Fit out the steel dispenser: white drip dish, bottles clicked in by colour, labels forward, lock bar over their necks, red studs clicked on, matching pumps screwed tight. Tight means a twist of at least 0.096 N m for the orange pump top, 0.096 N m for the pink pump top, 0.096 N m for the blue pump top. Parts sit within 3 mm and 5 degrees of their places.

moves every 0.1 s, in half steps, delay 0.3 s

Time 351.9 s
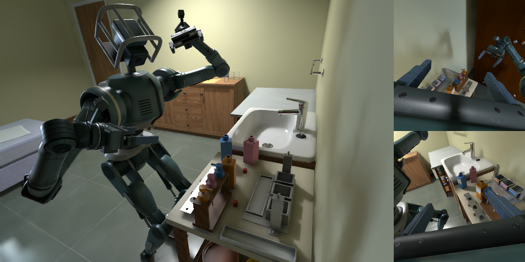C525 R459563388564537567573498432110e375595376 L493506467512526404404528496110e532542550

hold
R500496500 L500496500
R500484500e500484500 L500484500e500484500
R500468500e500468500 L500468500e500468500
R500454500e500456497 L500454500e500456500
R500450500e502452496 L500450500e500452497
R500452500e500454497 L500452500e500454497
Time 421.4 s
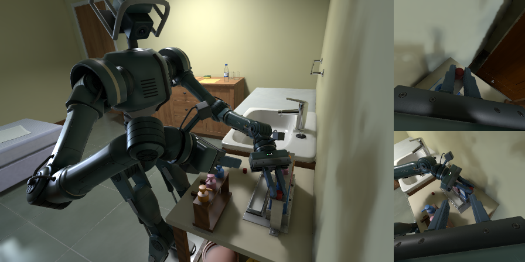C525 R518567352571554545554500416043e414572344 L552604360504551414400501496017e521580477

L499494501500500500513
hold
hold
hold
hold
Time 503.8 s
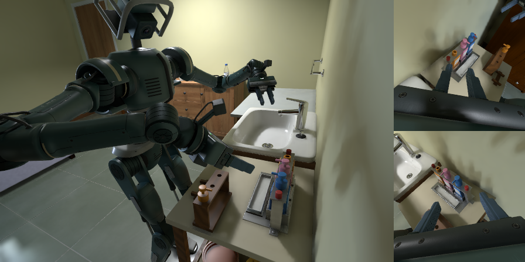C525 R522569355572561533542500409080e407538336 L569566449504553416400501496030e531567554

R496498498
hold
hold
hold
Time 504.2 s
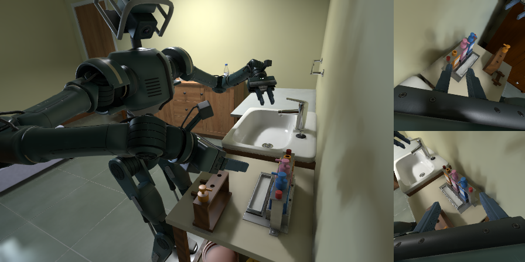C525 R518567352571554545553500415080e404538337 L569566449504553416400501496030e531567554

B500498500
B500493500
B500486500
B500479500
B501473500
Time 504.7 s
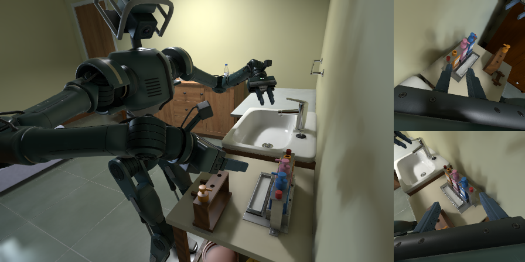C525 R517566352571554545554500416080e403538336 L569566449504553416400501496030e530567553

B501469500
B501467500
B500468500
B500471500
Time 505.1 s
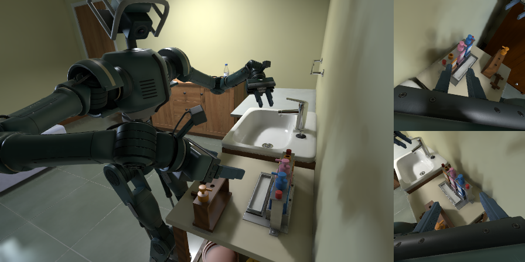C525 R514566345571554545554500416080e400538329 L565566441504553416400501496030e527567546

B500475500
B501481500
B500488500
hold
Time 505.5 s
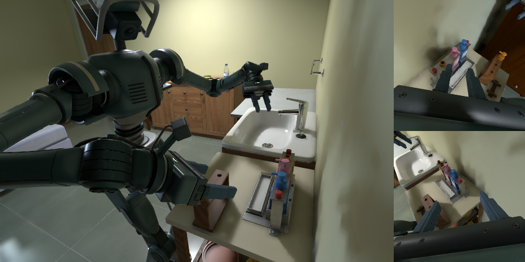C525 R507567332571554545554500416080e394538317 L559566429504554416400501496030e520567534

hold
hold
hold
hold
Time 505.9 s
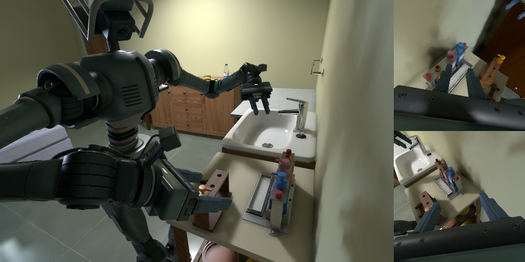C525 R505567327571554545554500416080e391538312 L556566423504554416400502496030e518567528

hold
hold
R481496515499508501500 L491506490506490500500
R458490531499516501500 L480512475513480502516
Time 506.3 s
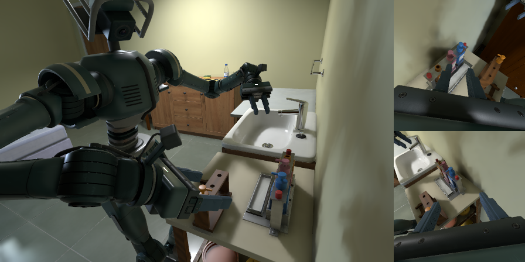C525 R505567327571554545554500416080e391538312 L556566424504553416400501496030e518567529

R440484544500522503500 L472514469515474502500
R434484547498526504500 L469516466517472504500
R434486547498528504500 L468518465518470505500
R439484545498526504500 L468516465518468505500
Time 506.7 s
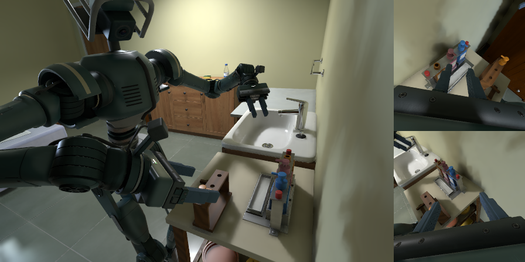C525 R499565332574555539547500411080e385535313 L553568420512558420401501486035e519567528

R450488537500518503500 L468516465518468505500
R465492527501512501500 L467516467518468508500
R482496513501506501500 L466518466517468509500
L466516466517468509500
